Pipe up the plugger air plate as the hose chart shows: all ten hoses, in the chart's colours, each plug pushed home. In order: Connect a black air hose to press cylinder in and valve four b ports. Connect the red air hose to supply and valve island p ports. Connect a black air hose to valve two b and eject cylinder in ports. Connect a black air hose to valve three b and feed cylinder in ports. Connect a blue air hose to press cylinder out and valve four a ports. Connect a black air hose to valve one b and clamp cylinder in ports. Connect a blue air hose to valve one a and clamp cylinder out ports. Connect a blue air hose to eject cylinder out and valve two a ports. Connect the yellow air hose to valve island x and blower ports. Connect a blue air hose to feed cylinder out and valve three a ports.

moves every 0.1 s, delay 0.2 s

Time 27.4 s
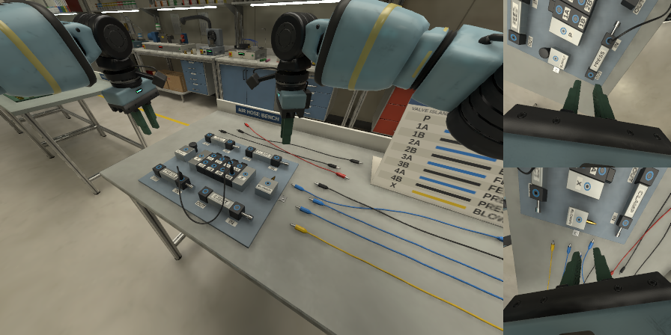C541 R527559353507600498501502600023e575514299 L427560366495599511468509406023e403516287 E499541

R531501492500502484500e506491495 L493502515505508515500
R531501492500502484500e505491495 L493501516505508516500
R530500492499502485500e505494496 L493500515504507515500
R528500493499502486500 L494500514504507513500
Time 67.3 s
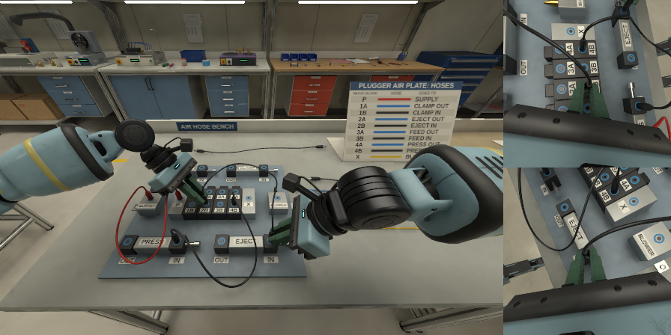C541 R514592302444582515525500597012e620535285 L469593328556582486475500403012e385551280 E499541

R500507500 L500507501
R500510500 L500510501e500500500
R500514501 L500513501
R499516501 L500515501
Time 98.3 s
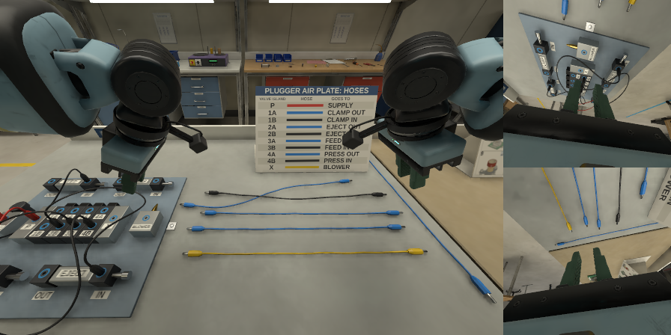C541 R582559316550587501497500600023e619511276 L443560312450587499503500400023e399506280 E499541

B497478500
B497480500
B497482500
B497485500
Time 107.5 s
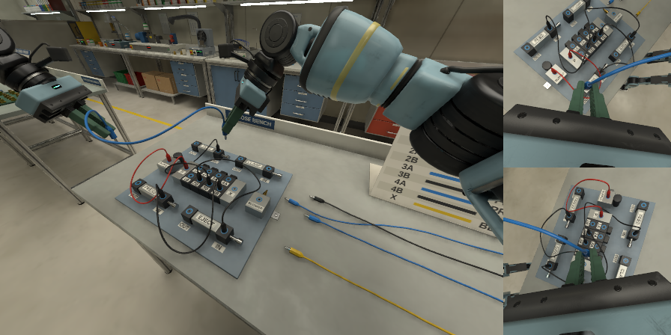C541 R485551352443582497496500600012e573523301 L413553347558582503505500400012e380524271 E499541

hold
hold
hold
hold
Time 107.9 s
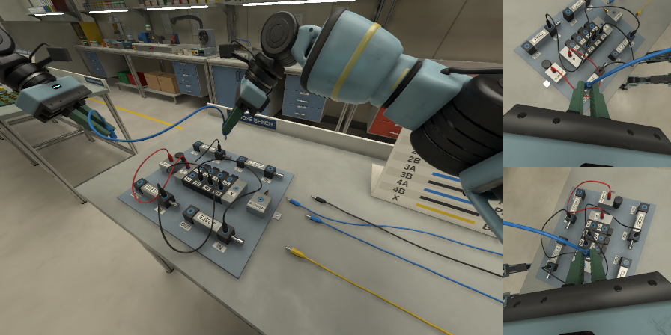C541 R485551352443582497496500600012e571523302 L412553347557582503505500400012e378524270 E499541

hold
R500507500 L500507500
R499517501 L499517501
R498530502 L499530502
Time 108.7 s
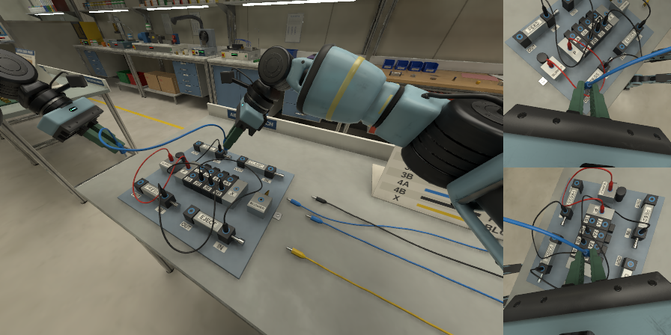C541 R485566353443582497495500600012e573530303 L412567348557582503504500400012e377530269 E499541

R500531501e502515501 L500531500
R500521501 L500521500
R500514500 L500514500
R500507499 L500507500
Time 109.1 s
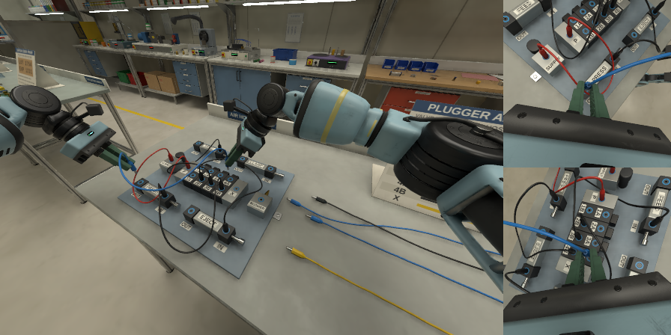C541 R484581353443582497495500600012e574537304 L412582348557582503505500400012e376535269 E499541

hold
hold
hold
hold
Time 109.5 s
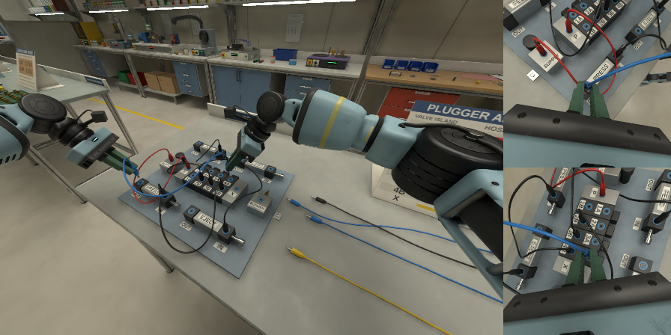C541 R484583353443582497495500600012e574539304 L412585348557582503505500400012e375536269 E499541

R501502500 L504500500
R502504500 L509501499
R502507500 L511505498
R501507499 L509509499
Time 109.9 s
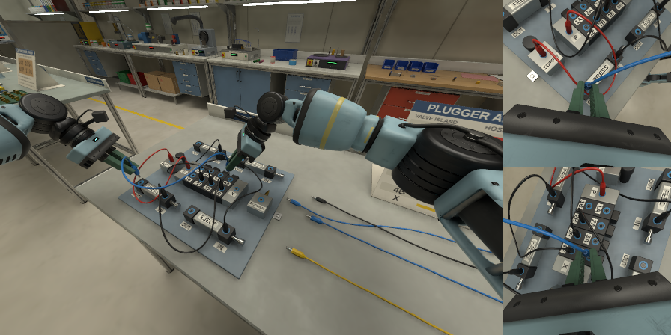C541 R485584353443582497495500600012e574540304 L413585348557582503505500400012e375536269 E499541

R501507499 L504510500
R500506500 L498509500
R500505500 L492506500
R500504500 L489502500
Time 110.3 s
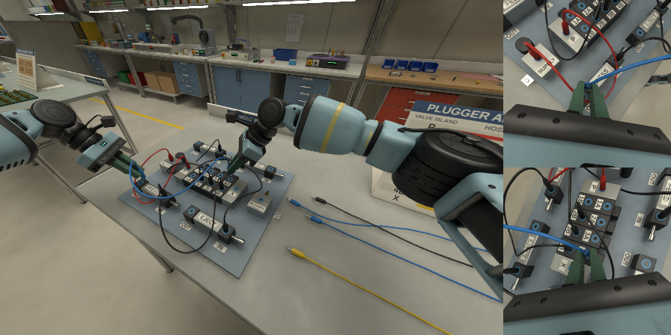C541 R485587353443582497495500600012e575541304 L416589347557582503505500400012e375538269 E499541

R500504500 L490500500
R500504500 L493500499
R500504500 L496503500
R500505500 L498505500
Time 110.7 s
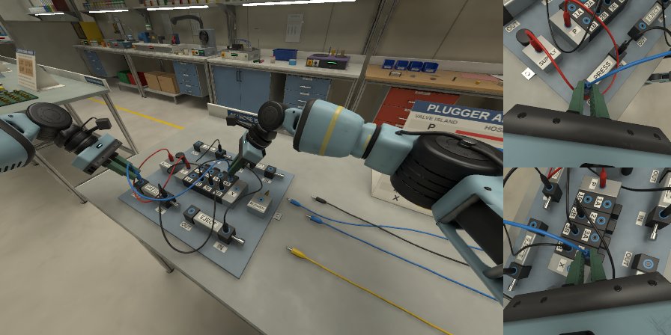C541 R485589353443582497495500600012e575543304 L412590347557582503505500400012e375539269 E499541

R500506500 L500506500
R500506500 L500506500
R500506501 L500506501
hold
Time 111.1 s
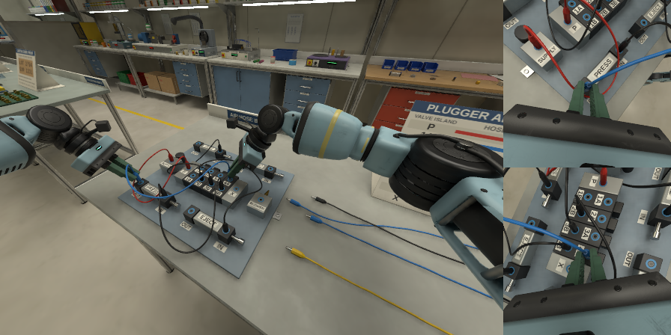C541 R485591353442582497495500600012e575544305 L411592347558582503505500400012e375540269 E499541

hold
R500507501 L500506500
R500509501 L500509501
R499512501 L500513501
R499514501 L500514501
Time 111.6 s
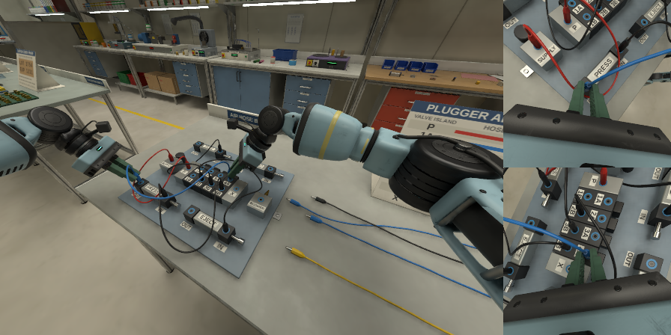C541 R485591353442582497495500600012e575545305 L411592348558582503505501400012e375540269 E499541

R499516501 L500516501
R499517501 L500517501
R499516501 L500516501
hold
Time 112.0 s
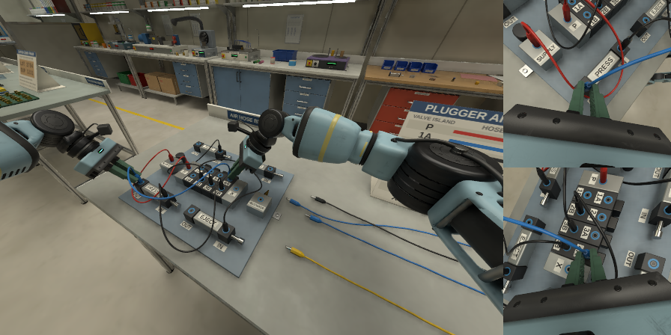C541 R485593354441581498495499600012e575546305 L411594348558581504505501400012e375541270 E499541

hold
R500510501 L499510501
R500506501 L499506501
R500502501e499495500 L499502500
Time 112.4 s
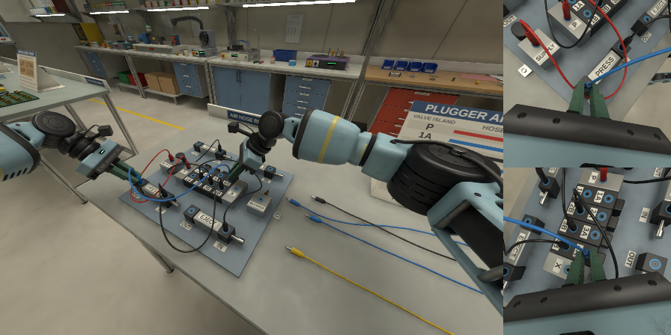C541 R485594354441581498495499600012e575547305 L411594348559581504505501400012e375542270 E499541

R500499501e498493501 L499498500e501494500
R500498501
hold
hold
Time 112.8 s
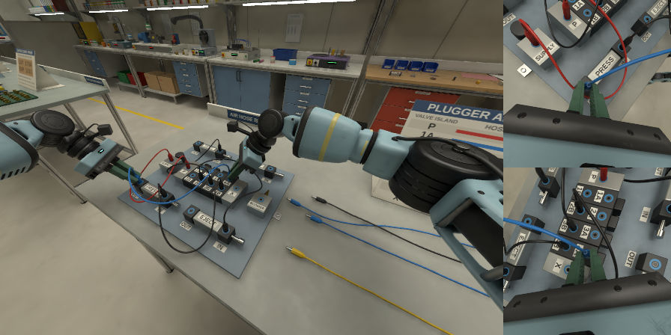C541 R485593352442582497495500600012e575545304 L411594347558582503505500400012e375540269 E499541

R500498501501500500511 L499498500500500500511
hold
R500500500500500500500
L500501500
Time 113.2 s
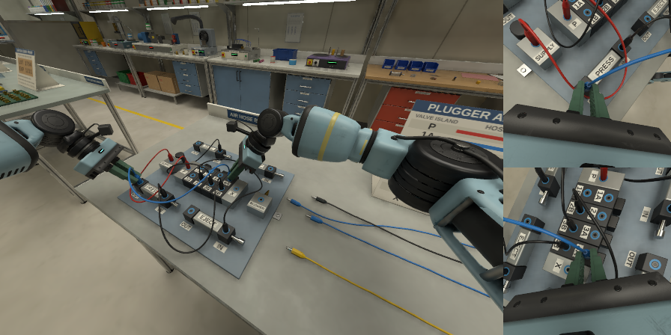C541 R485593353443582497495500600019e575544304 L411594347558582503505500400014e375540269 E499541

hold
R500501500
R500502500 L500502500
hold
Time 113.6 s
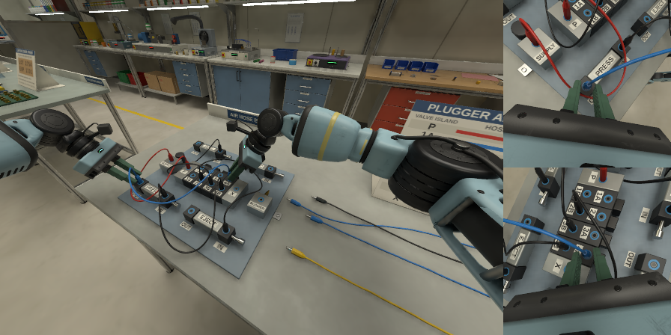C541 R485593353443582497495500600023e575544304 L411594347558582503505500400023e375540269 E499541

hold
R503498500 L498497500
R506493500 L495493500
R511484500 L490485500500500501500
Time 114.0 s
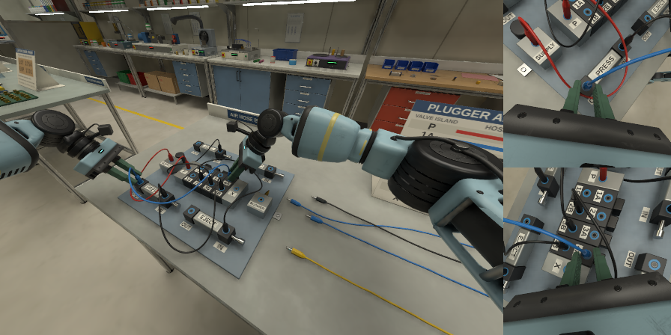C541 R485593353443582497495500600023e575545304 L411594347558582503505500400023e375540269 E499541

R516477500500500499500 L486477499
R520470501500500496500 L489470499500500503500
R521465501500499493500e505472497 L494465500500501507500
R522460501501499490500 L500461501500501510500
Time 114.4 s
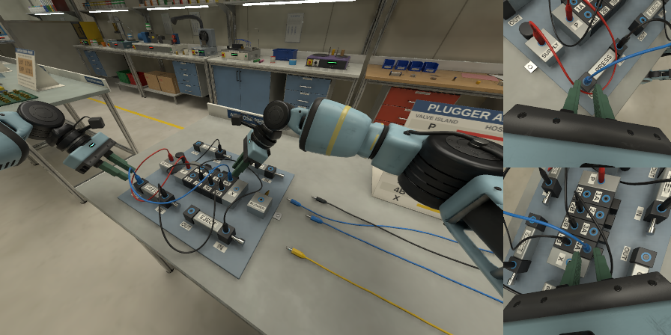C541 R490587353443582497495500600023e579541304 L407588347557582503505500400023e375538268 E499541

R524458501501500488500 L505459502500501513500e510472504
R527461501500500486500 L509461502500501514500e513471507
R530466501500499485500 L512466502500501515500e515474508
R536476502501499484500 L515477503500501516500e517478510
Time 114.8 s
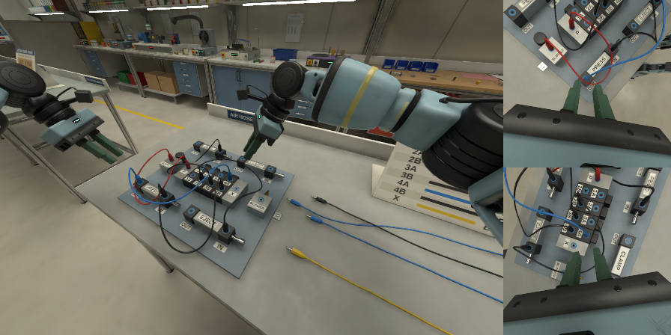C541 R500570354455589498495499600023e580528302 L406571348545589502504501400023e377529269 E499541

R543487502501499483500 L519487505500501517500e520481513
R550495503501500483500 L522495506500501517500e521484513
R554500503501500482500 L524501506500501518500
R554503503501499482500 L524503505500501518500
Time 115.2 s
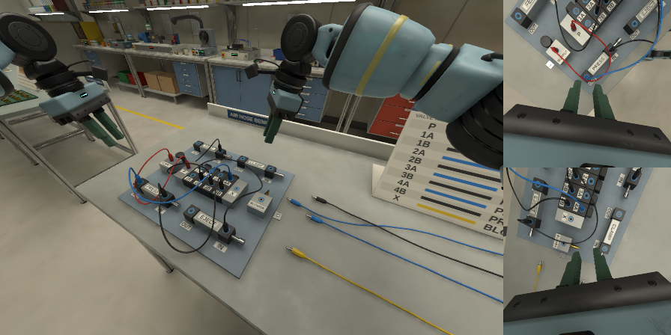C541 R515559354478597499493500600023e580518300 L413560349522597502502501400023e384518274 E499541

R554503503501499482500e513492494 L523503505500501518500
R555502503501500481500e513492493 L523502506500501518500
R555501502501500481500e512493494 L524502506500502518500
R555502503501499482500e513494493 L524501506500502518500
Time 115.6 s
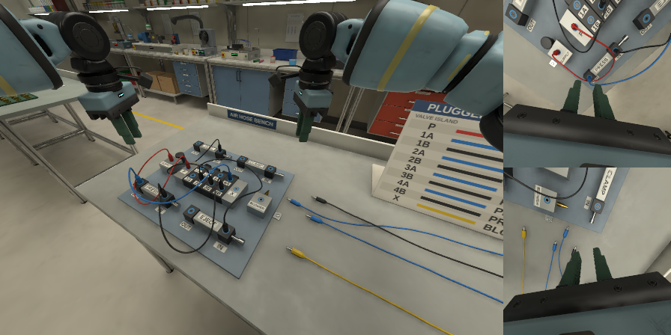C541 R539559356504600501493499600023e586514297 L423560352495600501500501400023e395513280 E499541

R554501503501499482500e513495493 L524501506500501518500
R552501503501500482500e512497494 L523501506500501517500
R548500503501500484500e511498495 L521501505500501516500
R537500502501499488500e510499496 L516501504500501512500
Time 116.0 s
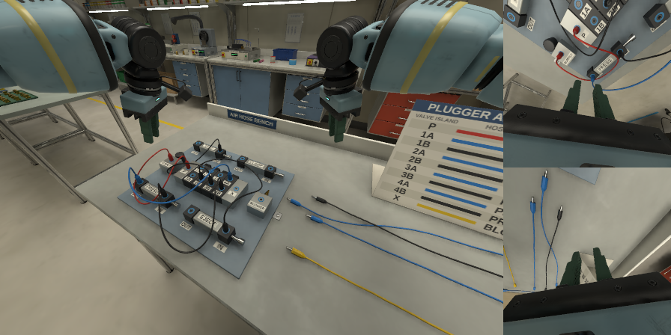C541 R563559357531595503492500600023e592511294 L433560355468595501498501400023e411509288 E499541

R524500501501500491500e506499497 L511500503501501508500
R512499500500500495500 L505499501501500505500
hold
hold
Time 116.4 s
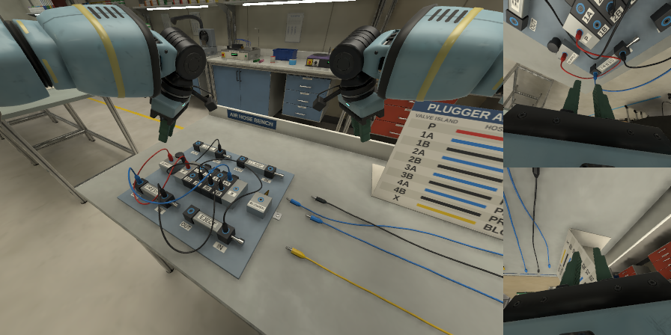C541 R580560359548587504492500600023e596511292 L441560357451587502496500400023e424509292 E499541

hold
R500501500
B498498494
B494493482
B489487468
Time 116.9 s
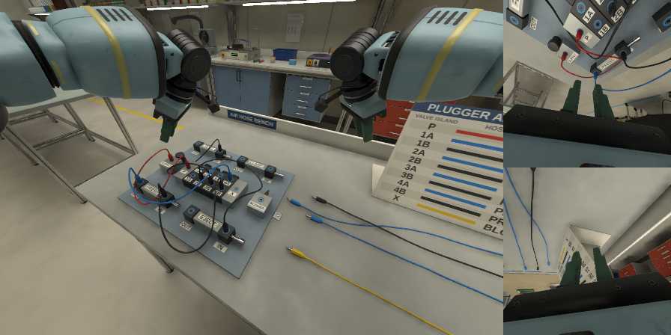C541 R581560359550587504491500600023e596511292 L441560357450586502496500400023e425509292 E499541

B485482455
B481478444
B478475436
B476474431
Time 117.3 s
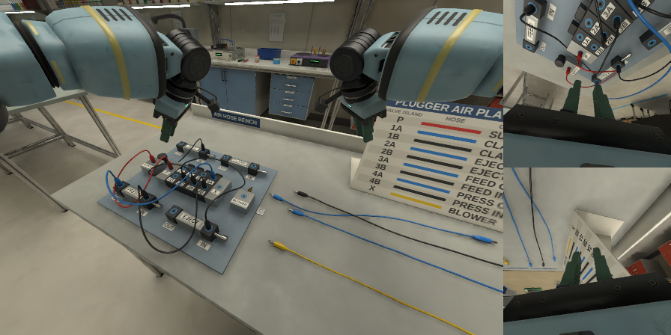C541 R581560358550587504491500600023e597511292 L441561357450587502496500400023e425509292 E499541

B475473428
B476473428
B477475433
B480477440
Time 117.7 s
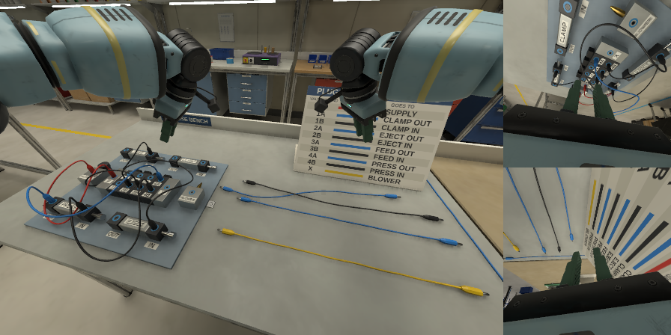C541 R581560358549587504491500600023e596511292 L441560357450586502497500400023e425509292 E499541

R498499500 B483481449
B487485461
B492491475
B497496489
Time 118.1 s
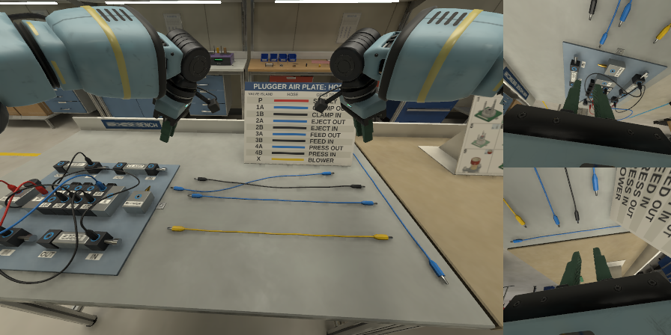C541 R581560359549587504491500600023e596511292 L441560357450586502497500400023e425509292 E499541

hold
hold
hold
hold
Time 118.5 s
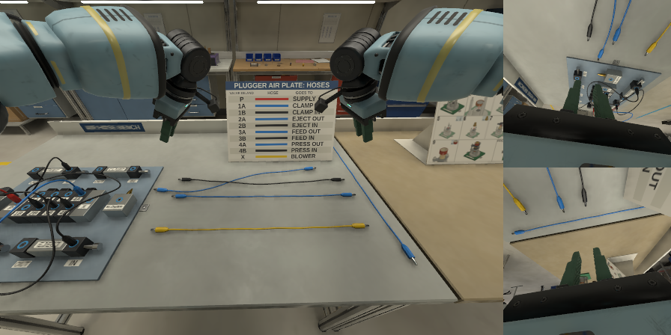C541 R581560359549587504491500600023e596511292 L441560357450586502497500400023e425509292 E499541

R499507500500500498500 L502507500500500503500
R497516501500500495500 L502516502500500506500
R494528503501500490500 L504528504500500509500
R493537504501500487500 L507537504501499513500
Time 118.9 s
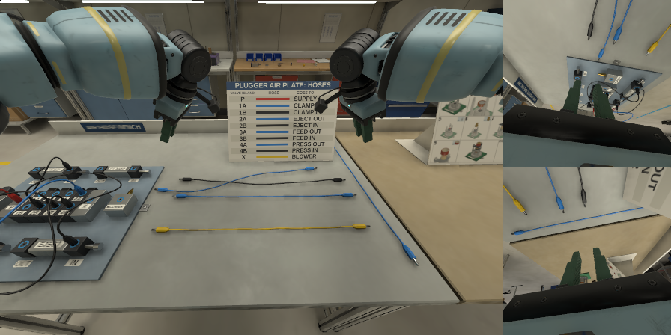C541 R581561359550586504491500600023e596512293 L441561357448586502497500400023e426510293 E499541

R492544504501499485500 L508543504501499515500
R492545503502499484500e473522515 L509544505501500516500e535529512
R491544503502500484500e469524515 L508543505501500516500e538533509
R491539503501500485500e470527512 L508539504501500514500
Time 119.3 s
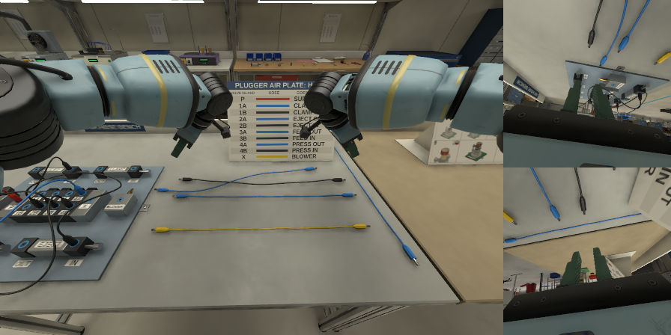C541 R578576360565576506491500600023e589519298 L444576358434575502497500400023e434519297 E499541

R493530502501500489500e475523510 L506530503500500511500
R496519501501500493500 L504519502500500507500
R498509501 L502508500501500503500
hold
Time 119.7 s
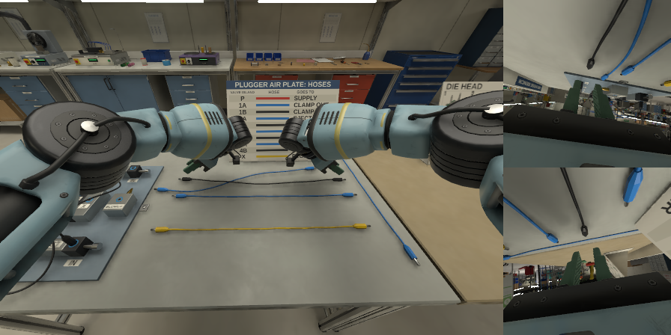C541 R574592361580560507491500600023e577529303 L447593360420560502497500400023e449533300 E499541

hold
hold
hold
hold
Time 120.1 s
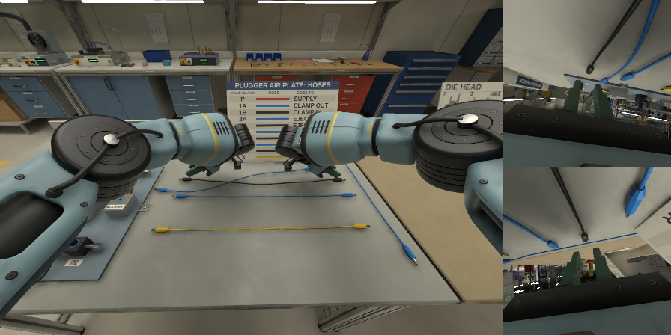C541 R574595361581558508491500600023e575531304 L448595360418557503497500400023e451535300 E499541

L500500501
L499500501
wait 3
R503504501500501500500 L497504500
R506508501500502500500 L494508500500499500500
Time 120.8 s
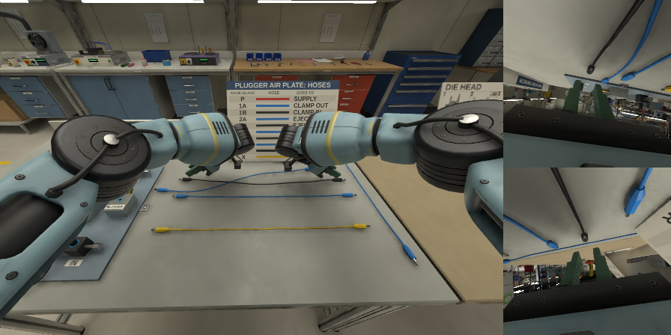C541 R574595361581558508491500600023e575531304 L448595360418557503497500400023e451536300 E499541

R509513501500504499500 L491513499
R511515501500505499500 L489516499500499500500
R508516501500503500500 L492516499
R504513501 L496513500
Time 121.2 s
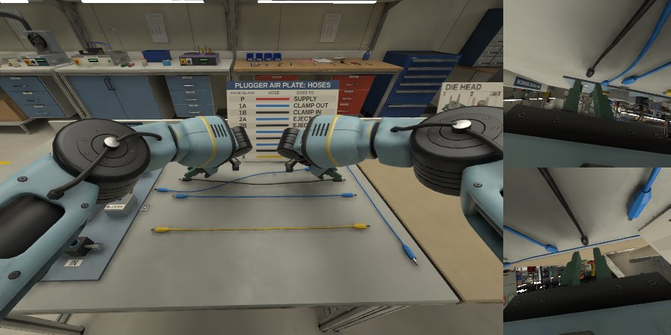C541 R576598362582557505494500600023e575534304 L445598360418557502498501400023e449537300 E499541

R502510500500501500500 L498510500
R500506500 L499507500
R499504500 L500503500
hold
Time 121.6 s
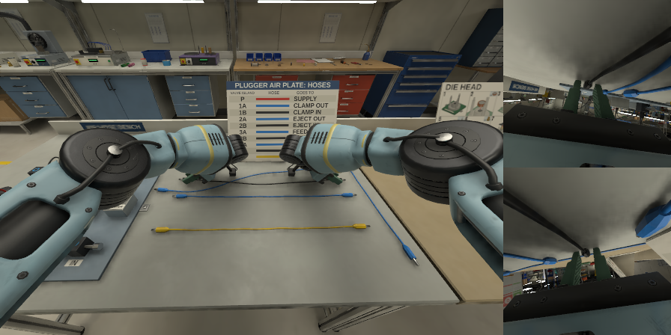C541 R579604362582557502498500600023e574539304 L443604360418557501499500400023e448541301 E499541

hold
R500504500500500501477 L500503500499500500477
hold
hold
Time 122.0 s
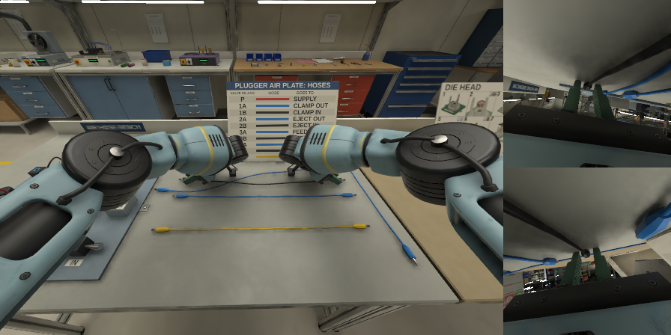C541 R579604362582557502498500600023e574539305 L443604360418557501499501400023e448541301 E499541

R500504501
hold
hold
R499499501500499503500 L501498500500499498500
R499493501500499505500 L501492500500499496500
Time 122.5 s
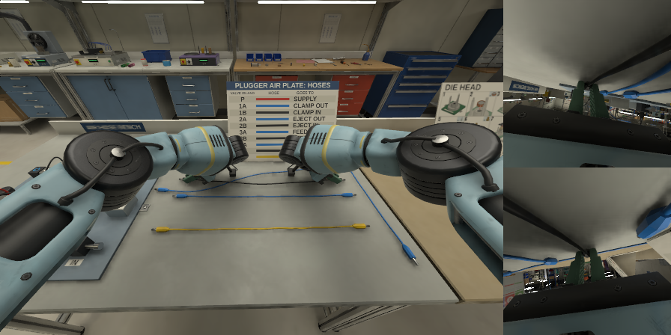C541 R578604362582557502498500600012e574539305 L443604360418557501499500400012e449542301 E499541

R498483501499499507500 L501482500500500493500
R496474500499500509500 L501474499500500490500
R491470500500500513500e514475495 L501470499500499487500
R487469501499499516500e512475493 L501470499500499485500
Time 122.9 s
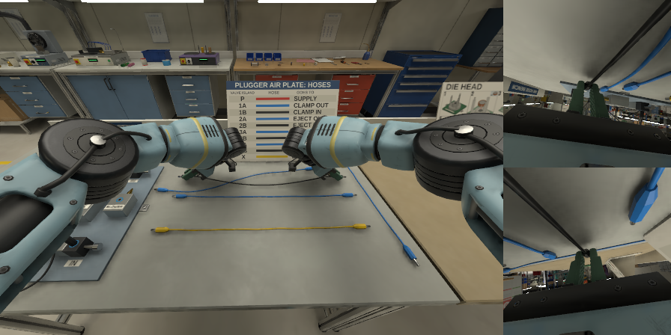C541 R578599362577563502497500600012e577536304 L443599360422563501499501400012e445537301 E499541

R482468502499499517500 L501469498500499483500
R478469501499500518500 L501469498500499481500
R476468502499500519500 L501468498501499481500
R476469502499499519500 L501469498501499481500
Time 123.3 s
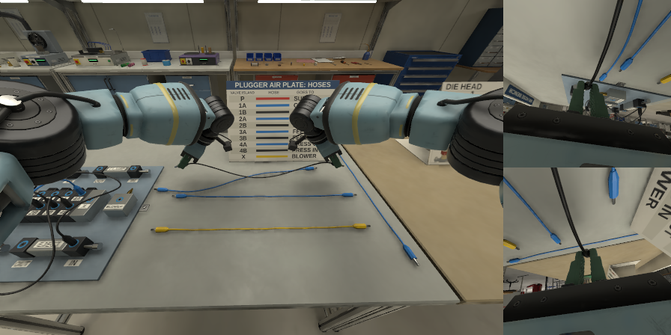C541 R571585362560580502496501600012e583525301 L444585359439579501501501400012e434525299 E499541

R476468502499499519500 L502469498500499481500e476483490
R476467502499499519500 L502469498500499481500
R476468502499500519500 L502469498501499481500
R475471502499500519500e497492498 L501470498500499480500
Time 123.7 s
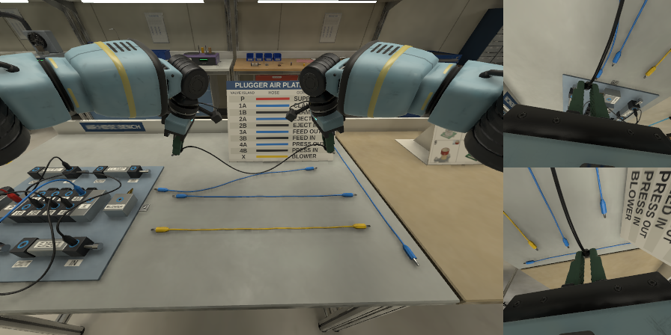C541 R561571363535594501495501600012e585520299 L444572359465594501503502400012e422517294 E499541

R472476503499499519500e495493498 L501475498500499481500
R469481503500499519500 L501482498500500481500
R467488503499499519500 L501488498500500481500
R465493503499499519500 L500493498501499481500
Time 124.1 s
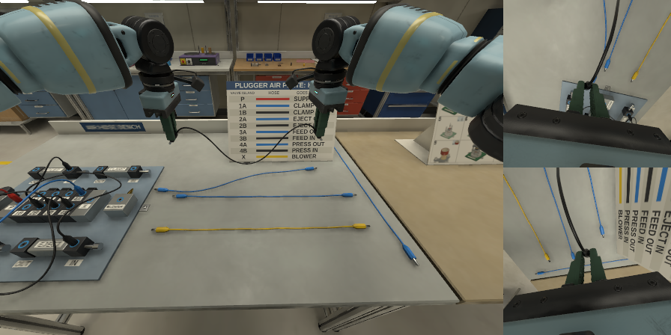C541 R549559364507600499493501600012e584517299 L445560358493600502505502400012e412514290 E499541

R465495504499500519500 L500495497501499481500
R465494503499500519500 L500494497500499481500e478508491
R465494503499499519500 L500493497500499481500
R465494503499499519500 L500493497500499481500
